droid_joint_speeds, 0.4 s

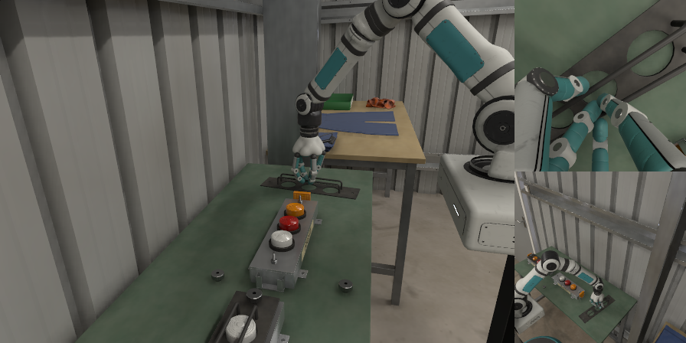R joints 31 37 101 1 42 -114, 524 -281 39, 0 1 -100, 14 99 1, 37, tips 0 -33 146, 7 -2 150, 13 18 146, -14 19 145, -5 -1 149. Torso joints 692. Base. Camera 338 824 490, 29 -89 -35, -95 -30 -4

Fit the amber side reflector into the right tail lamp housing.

[0.00, 0.00, 0.00, 0.00, 0.00, 0.00, 0.90, 0.000, 0.025, -0.009, -0.029, 0.011, -0.022, -0.013, -0.026, -0.018, 0.015, -0.023, -0.013, 0.029, 0.009, -0.022, 0.000, 0.000, 0.000, 0.000]
